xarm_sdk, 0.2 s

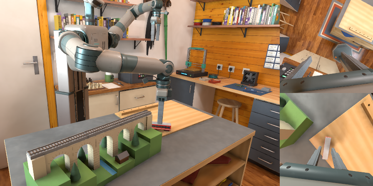R 634 -281 69, -1 0 -100, -22 98 0, 43. L 388 400 435, 0 0 -100, 0 -100 0, 128. Base. Camera 835 -1153 470, -32 90 -29, 94 35 4
right.set_servo_cartesian([634.0, -281.0, 68.9, 179.8, -0.2, -167.6])
right.set_gripper_position(287)
left.set_servo_cartesian([387.6, 400.2, 435.1, 179.9, 0.0, 0.0])
left.set_gripper_position(850)
base.move(0.0, 0.0, 0.0)

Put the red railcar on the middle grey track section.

right.set_servo_cartesian([634.0, -280.1, 64.9, 179.7, 0.1, -167.9])
left.set_servo_cartesian([387.8, 400.6, 434.9, 179.8, 0.0, 0.0])
base.move(-0.1, 0.0, 0.0)
